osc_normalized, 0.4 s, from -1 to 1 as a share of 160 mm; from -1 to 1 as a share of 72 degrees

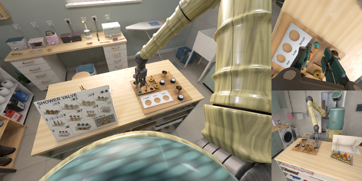R 681 -220 1002, 0 -1 -100, 94 35 0, 41. Base. Head -16 50. Camera 124 -22 1615, 61 -17 -77, -27 -96 0

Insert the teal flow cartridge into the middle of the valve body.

[0.000, -0.004, -0.041, 0.000, 0.000, 0.000, 0.26, 0.000, 0.000, 0.000, 0.000, 0.000]
